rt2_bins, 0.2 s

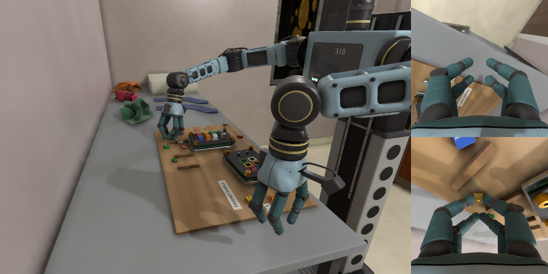R 596 -254 32, 24 27 -93, -74 67 0, 11, tips 19 -15 131, 19 12 131, -19 7 131, -19 -6 131. L 471 328 92, 0 -1 -100, 91 41 0, 21, tips 18 19 131, 19 -19 131, -19 -19 131, -19 19 131. Base. Camera 693 629 403, -25 -89 -39, -96 27 0

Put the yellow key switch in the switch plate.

0 125 133 144 128 128 135 255 128 128 128 128 128 128 128 128 128 128 128 128 128 128 128 128 128 128 206 128 128 128 128 128 128 128 128 128 128 128 128 128 128 128
